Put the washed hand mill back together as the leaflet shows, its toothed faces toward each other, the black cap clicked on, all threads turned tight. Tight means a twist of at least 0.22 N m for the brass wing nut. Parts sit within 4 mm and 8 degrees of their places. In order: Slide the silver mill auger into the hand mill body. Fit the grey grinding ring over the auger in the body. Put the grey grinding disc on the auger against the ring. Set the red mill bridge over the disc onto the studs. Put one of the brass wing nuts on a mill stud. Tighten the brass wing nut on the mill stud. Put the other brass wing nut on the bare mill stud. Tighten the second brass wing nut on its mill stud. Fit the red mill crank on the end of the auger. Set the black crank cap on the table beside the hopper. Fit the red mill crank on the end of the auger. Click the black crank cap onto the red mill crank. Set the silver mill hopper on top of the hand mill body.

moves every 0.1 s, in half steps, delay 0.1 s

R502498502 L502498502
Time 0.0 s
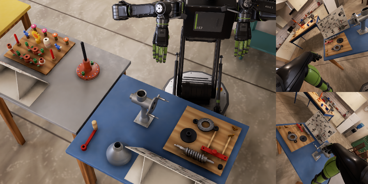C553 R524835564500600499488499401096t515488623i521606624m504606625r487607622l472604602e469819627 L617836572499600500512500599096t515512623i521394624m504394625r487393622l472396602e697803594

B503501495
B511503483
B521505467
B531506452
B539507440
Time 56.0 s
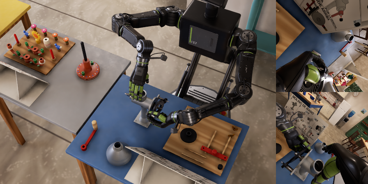C553 R497854519505600497463499407096t515488623i521606624m504606625r487607622l472604602e469825610 L505879498415502552506401513017t516469624i523437624m506437625r490458559l479460554e617854511

L509502497505498509500i499506498m499513494l500499499
L511502498508496512500t501478491i499507498m499514494r499500499
Lt501476491l500500499
L513498498500496500500t501474490i499508498m500515494
L513498496497496493500
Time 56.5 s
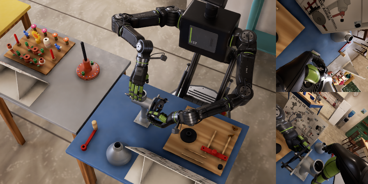C553 R497854519505600497463499407096t515488623i521606624m504606625r487607622l472604602e469825610 L505880498413497550509401511017t516469624i523437625m506437625r490458558l478459552e619856511

Lt501472488i499509497m500516492r500499499l500500499
hold
hold
L513500494503500507500
L514500492504498511500
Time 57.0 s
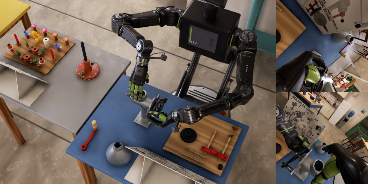C553 R497854519505600497463499407096t515488623i521606624m504606625r487607622l472604602e469825610 L505879498413500550507401512017t516468624i524437625m507437625r490457557l478459551e619855511

L516502491506498511500
L516500491505498509500
L518498491500498500500
L518498491494496491500
L520498489
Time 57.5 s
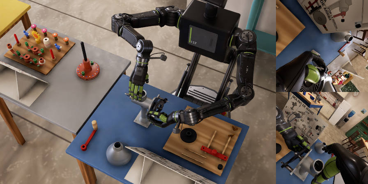C553 R496854519505600497463499407096t515488623i521606624m504606625r487607622l472604602e469825610 L506879498413497549510401510018t517469624i524436625m507436626r490457557l478459551e621857511

hold
L521502487503498505500
L522502488505498509500t500474489m498518491r500500499l500499499
hold
Lt502473489i498512496m499516493
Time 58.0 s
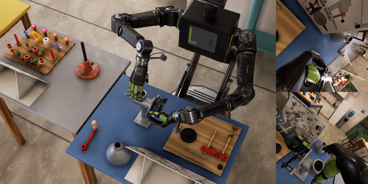C553 R496854519505600497463499407096t515488623i521606624m504606625r487607622l472604602e470825610 L506879498413496548511401511018t517468624i524436625m507436626r490457556l478458551e621857511

L520502489502498500500
L520502489
Lt501479493i498510497m499513495
L516502489t500493498i499503499m499505498
L514502492t500501500i500499500m500499500
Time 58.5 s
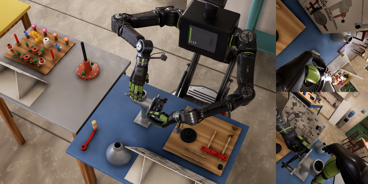C553 R497854519505600497463499407096t515488623i521606624m504606625r487607622l472604602e470824610 L506879498412495548511401510019t517468624i524435625m507435627r490457556l478458551e622857511

L509500497500500500500t500503500i500497500m500497500
L502500502t500505500i500496500m500495500
L497498506t499518499i500484499m500486498r500500503l501502503
L495498507498500500500t499528499i500473499m500478498r500501504l501503504
Lt499530500i499470500m500473500r500502507l500501504
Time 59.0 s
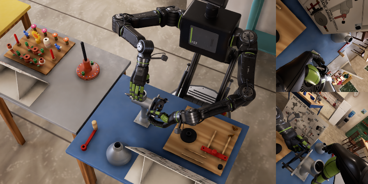C553 R497854519505600497463499407096t515488623i521606624m504606625r487607622l472604602e470825610 L507879497412495548511401510043t517481624i524423625m507424626r490457557l478459552e621858511

Lt499525499i499480500m500474500r500501504l500501503
Lr500499503
Li500497499m500493499r500500502l501500502
L506498499r500500502l501500502
L511498496t500501500
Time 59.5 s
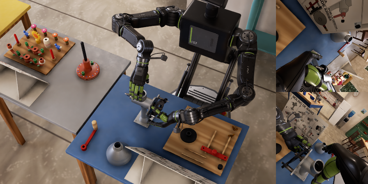C553 R497854519505600497463499407096t515488623i521606624m504606625r487607622l472604602e469825610 L506879498412495548511401511096t515511623i523397625m507394626r490459564l478461557e621857511

L518498493r500501501l500500502
L522498490r500501501
L524498488
L524498488r500500501
L526498492500502500500l501500501e513494496
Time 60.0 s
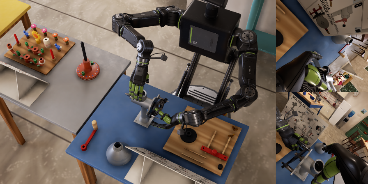C553 R497854519505600497463499407096t515488623i521606624m504606625r487607622l472604602e469825610 L511880495412495548511401511096t515512623i523397625m507395625r490460565l478461559e625858511

L525498496498504500500
L519496505496508497500
L516496513496510497500
L515496519496510497500
L515496521495512495500
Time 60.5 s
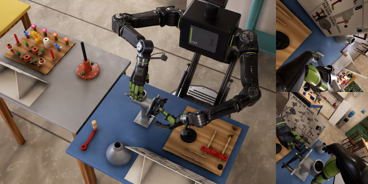C553 R497854519505600497463499407096t515488623i521606624m504606625r487607622l472604602e469825610 L516879496415498553510401512096t515512623i523397625m507394625r490459566l479461560e628856510

L514496523495512495500
L514496523495512495500
L515496521495512495500
L513494519494512497500
L509496516496510497500
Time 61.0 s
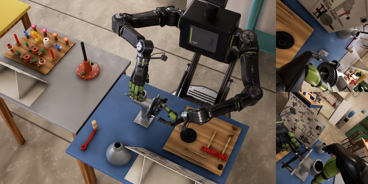C553 R497854519505600497463499407096t515488623i521606624m504606625r487607622l472604602e469825610 L520879501422504562507401516096t515512623i523397625m507394625r490459566l479461560e629855510

L506496511498506500500
hold
hold
L502498502
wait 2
L497498506
L492498511500500498500
